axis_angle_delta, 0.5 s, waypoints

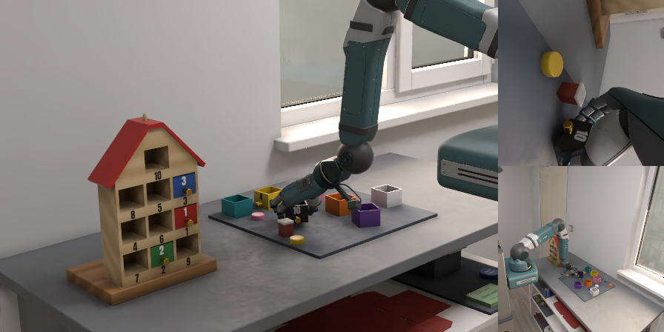R 604 109 44, 58 -40 -71, 53 85 -4, 47, tips 15 15 124, 21 77 126, 4 77 125. Base. Camera -755 1270 638, 77 -58 -26, -61 -79 -3

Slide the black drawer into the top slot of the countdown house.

position: -7.7 13.7 10.6; rotation: -0.01 -0.01 1.00 16.9; gripper: 3.3; thumb: 0.1 1.4 -0.2; index: 0.0 -0.9 -0.1; middle: 0.0 -0.5 -0.1
base: 0.0 0.0 0.0
